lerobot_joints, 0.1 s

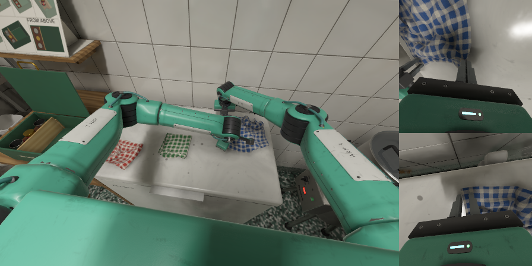R joints 76 2 -99 42 -103 67 43, 781 -37 15, 19 -6 -98, 3 -100 6, 17. L joints 74 12 -99 97 -128 80 -21, 556 -47 51, 34 0 -94, -87 39 -31, 2. Torso joints 720. Base. Head 9 52. Camera 131 11 654, 61 9 -79, 15 -99 0
{"right_j1.pos": 75.7, "right_j2.pos": 1.9, "right_j3.pos": -98.7, "right_j4.pos": 41.6, "right_j5.pos": -103.5, "right_j6.pos": 67.3, "right_j7.pos": 42.6, "right_grip.pos": 15, "left_j1.pos": 74.1, "left_j2.pos": 12.1, "left_j3.pos": -99.3, "left_j4.pos": 97.5, "left_j5.pos": -127.8, "left_j6.pos": 79.9, "left_j7.pos": -21.1, "left_grip.pos": 1, "t1.pos": 720.4, "forward.pos": 0.0, "left.pos": 0.0, "turn_left.pos": 0.0, "pan.pos": 8.6, "tilt.pos": 51.6}

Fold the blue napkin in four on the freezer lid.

{"right_j1.pos": 75.6, "right_j2.pos": 1.9, "right_j3.pos": -98.9, "right_j4.pos": 41.5, "right_j5.pos": -103.7, "right_j6.pos": 67.3, "right_j7.pos": 42.7, "right_grip.pos": 14, "left_j1.pos": 74.1, "left_j2.pos": 12.1, "left_j3.pos": -99.3, "left_j4.pos": 97.5, "left_j5.pos": -127.9, "left_j6.pos": 79.9, "left_j7.pos": -21.0, "left_grip.pos": 2, "t1.pos": 720.2, "forward.pos": 0.0, "left.pos": -0.1, "turn_left.pos": 0.0, "pan.pos": 8.6, "tilt.pos": 51.6}
